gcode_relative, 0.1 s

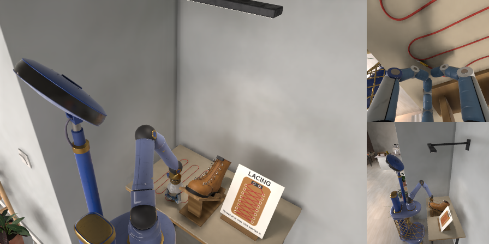R 422 127 824, 0 -1 -100, 58 -81 0, 9, tips 0 -7 129, 13 8 133, -13 7 133. Base. Camera -470 -597 2174, 65 50 -57, 62 -78 2

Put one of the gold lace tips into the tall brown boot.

G91 G1 X0.0 Y0.0 Z0.0 A0.0 B0.0 C0.0 S16.2
M100 (thumb) 0.0 -4.3 2.0
